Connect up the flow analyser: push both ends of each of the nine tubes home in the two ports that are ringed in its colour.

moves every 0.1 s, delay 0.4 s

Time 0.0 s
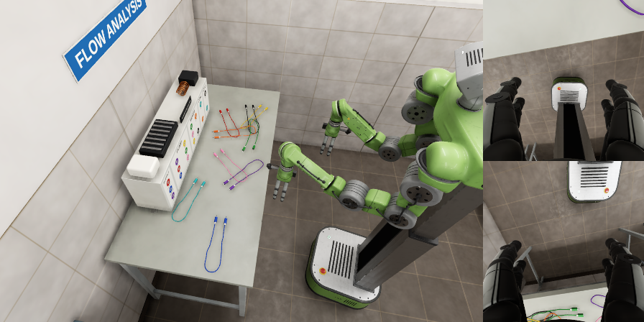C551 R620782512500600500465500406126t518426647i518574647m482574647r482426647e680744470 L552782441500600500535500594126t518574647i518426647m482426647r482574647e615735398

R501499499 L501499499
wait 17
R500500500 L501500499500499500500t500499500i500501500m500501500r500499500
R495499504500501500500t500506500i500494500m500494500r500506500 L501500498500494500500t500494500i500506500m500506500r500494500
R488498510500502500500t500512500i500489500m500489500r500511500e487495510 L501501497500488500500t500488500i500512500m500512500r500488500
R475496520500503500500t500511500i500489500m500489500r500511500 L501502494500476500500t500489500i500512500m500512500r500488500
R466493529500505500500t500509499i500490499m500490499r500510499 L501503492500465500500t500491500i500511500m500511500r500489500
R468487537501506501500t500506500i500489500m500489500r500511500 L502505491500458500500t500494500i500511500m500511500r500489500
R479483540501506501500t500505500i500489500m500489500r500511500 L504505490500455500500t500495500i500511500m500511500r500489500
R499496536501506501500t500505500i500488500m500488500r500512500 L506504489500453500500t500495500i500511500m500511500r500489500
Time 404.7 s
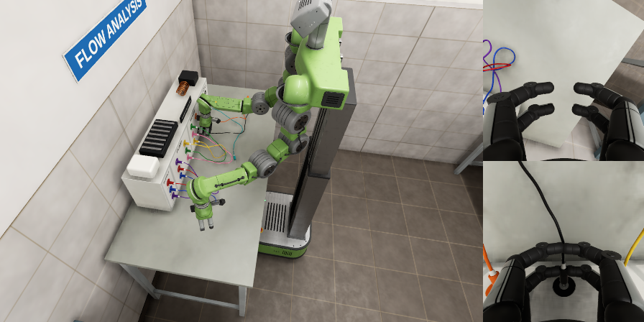C551 R445808557491600501484500401000t519495632i518506631m482511629r482489629e527744551 L464773390500600501523501403026t518521631i518479630m482479631r482521631e524728433

R483493504500500502500
hold
hold
hold
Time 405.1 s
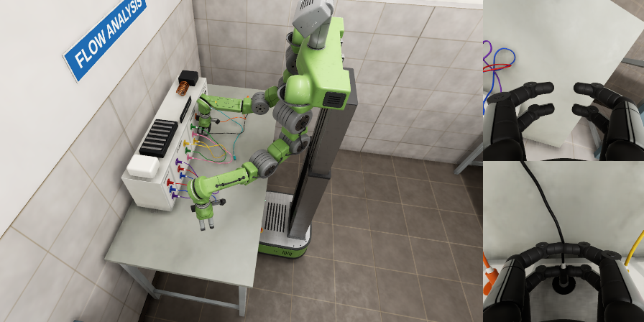C551 R443808557489599502484500401000t519495632i518506631m482510629r482489629e525743551 L464772389500600501523501403026t518521631i518479630m482479631r482521631e524728433

R492496502
R497497501
R501497501500500500500
R504497500500500498500
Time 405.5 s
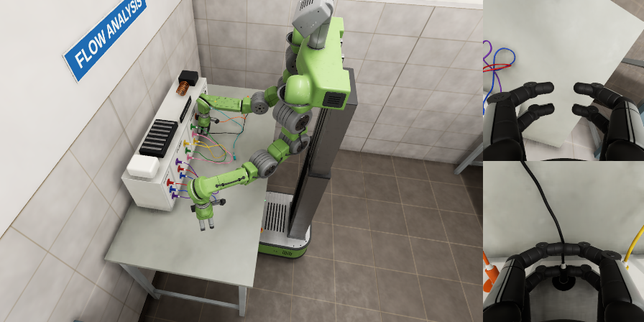C551 R443808557489599501484500401000t519495632i518506631m482510629r482489629e525744551 L464772389500600501523501403026t518521631i518479630m482479631r482521631e524728433

hold
hold
hold
Rt499524475i500466463m500467469r500534468
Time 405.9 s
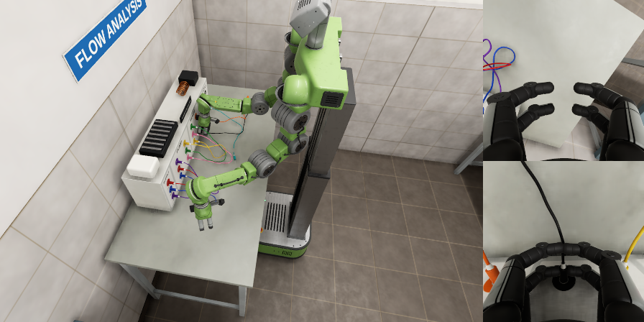C551 R443808557490599502484500401000t519495632i518506631m482510629r482489629e527744551 L463773390500600500523500403026t518521631i518479630m482479631r482521631e524728433

R501498500500500502500t499510487i500481482m500481485r500520485
Rt499492497i500505497m500502498r500499498
R502497500t499485499i500516500m500510501r500490501
R504492500t499484501i500519502m500512501r500489501
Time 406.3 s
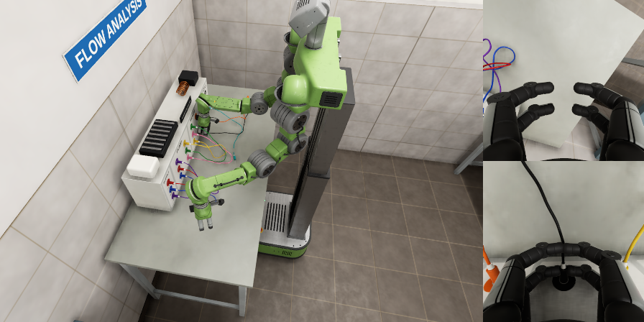C551 R443808557491600502484500401000t519495632i518506631m482510630r482489630e526744551 L463773390500600500523500403026t518521631i518479630m482479631r482521631e524728433

R508486499r500490501
R519477498t500497501i500505501m500504501r500496501e517498498
R532473499500501499500t500501500r500500501
R540478512499509494500i500499500m500499500r500502500
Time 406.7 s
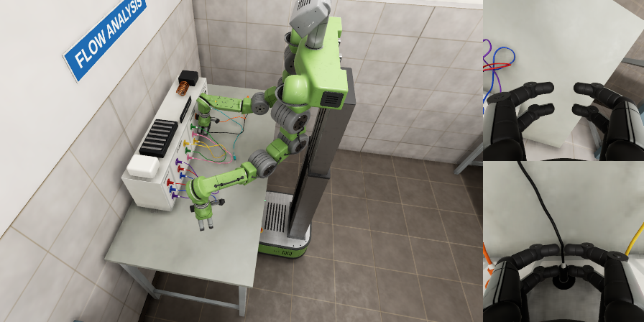C551 R444806557489599502483500401020t518481630i518517630m482518630r482482630e528744551 L463773390500600501523501403026t518521631i518479630m482479631r482521631e524728433

R542489527497518489500
R538498540497524491500
R532503547498525495500
R530505550500525498500
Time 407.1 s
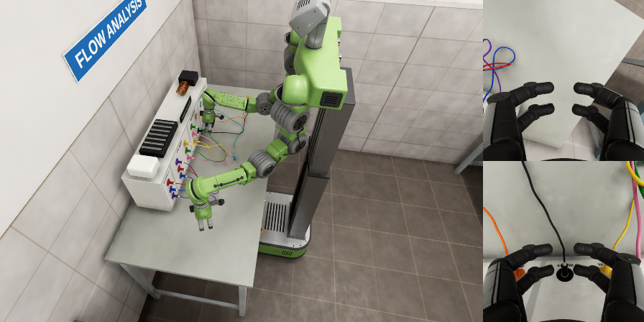C551 R455797557491600502479500402028t518479631i518522631m482522631r482478631e537744550 L463773389500600501523501403026t518521631i518479630m482479631r482521631e524728433

R529504551500525499500
R529504551501525499500
R528504550501525499500
R527504551501525499500
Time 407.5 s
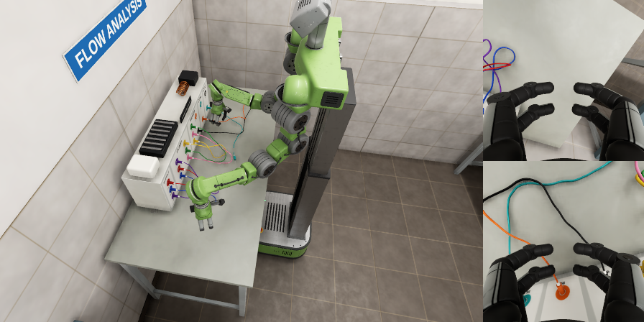C551 R469797575500600500447499415027t518479630i518521631m482521631r482479631e543745555 L463773390500600501523501403026t518521631i518479630m482479631r482521631e524728433

R526504551501525500500
R527504552501525500500
R527504552500525500500
R526504552500524500500
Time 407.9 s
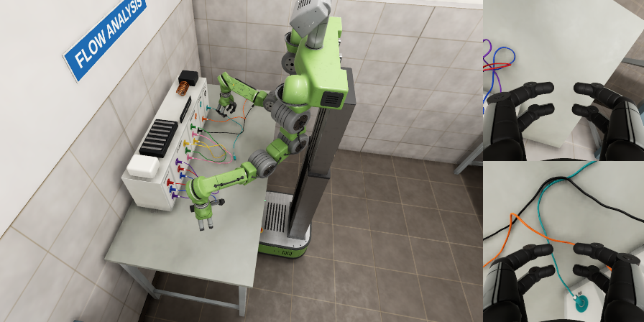C551 R480799596500600500421500439027t518479630i518521631m482521631r482479631e546746559 L463773390500600501523501403026t518521631i518479630m482479631r482521631e524728433

R526504552501524499500
R526504552501525499500
R526503552501525500500
R526503553501524500500
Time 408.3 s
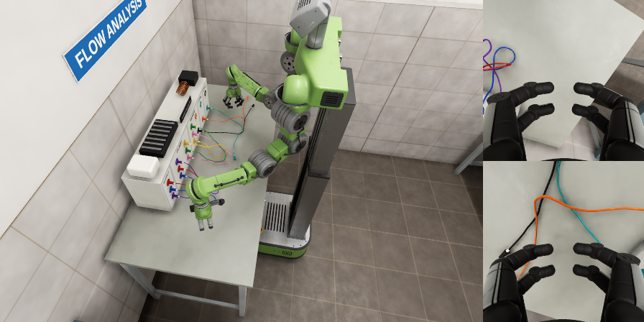C551 R490801618500600499404499471027t518479630i518521631m482521631r482479631e546746566 L463773390500600501523501403026t518521631i518479630m482479631r482521631e524728433

R525503552501524500500
R524503549501523500500
R522503544501520500500
R517502533501512500500
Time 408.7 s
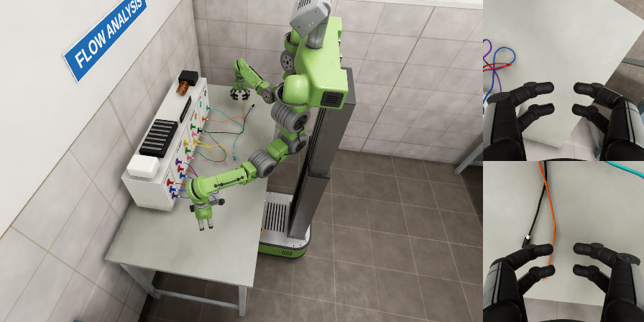C551 R501802640500600499400500506027t518479630i518521631m482521631r482479631e545744577 L463773390500600501523501403026t518521631i518479630m482479631r482521631e524728433

R511500521
R506499509
hold
hold
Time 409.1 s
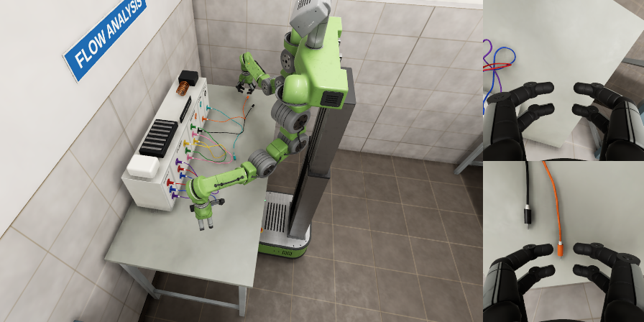C551 R509804658500600499406500533027t518479630i518521631m482521631r482479631e544740590 L463773390500600500523500403026t518521631i518479630m482479631r482521631e524728433

hold
hold
hold
R500504496
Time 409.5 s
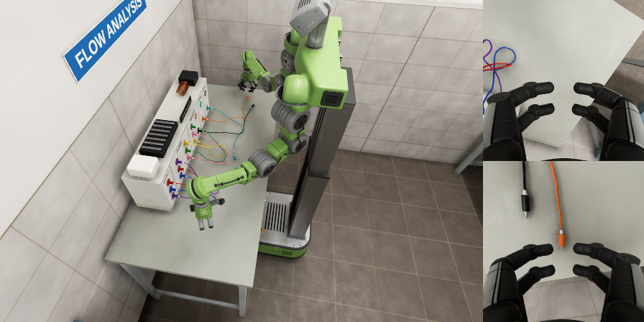C551 R511804661500600500406500533027t518479630i518521631m482521631r482479631e545740591 L463773390500600500523500403026t518521631i518479630m482479631r482521631e524728433

R499509492
R498517487
R497523484
R498530484
R498530488500501500500
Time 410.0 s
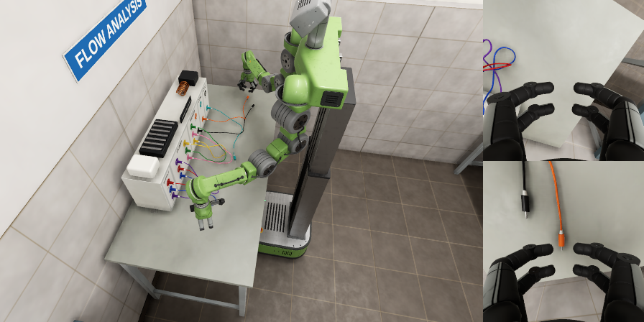C551 R510805660500600500406500533027t518479630i518521631m482521631r482479631e545741590 L463773390500600500523500403026t518521631i518479630m482479631r482521631e524728433

R499524492
R500515496
R501507499
hold
